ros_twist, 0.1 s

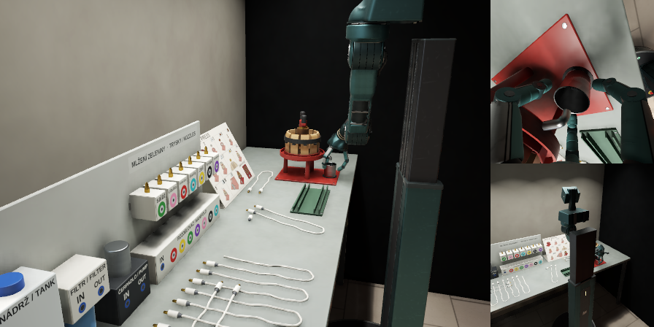R 172 -503 65, 27 -2 -96, -40 91 -13, 73, tips 0 -45 152, 39 22 152, -39 23 152. Base. Camera 175 1408 637, 20 -94 -29, -98 -21 -1

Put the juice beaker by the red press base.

twist: {linear: {x: -0.021, y: 0.005, z: 0.073}, angular: {x: 0.00, y: 0.00, z: 0.00}}
gripper: {position: 0.075}
thumb: {thumb_x: 0.000, thumb_y: 0.000, thumb_z: 0.000}
index: {index_x: 0.000, index_y: 0.000, index_z: 0.000}
middle: {middle_x: 0.000, middle_y: 0.000, middle_z: 0.000}
cmd_vel: {linear: {x: 0.000, y: 0.000}, angular: {z: 0.00}}
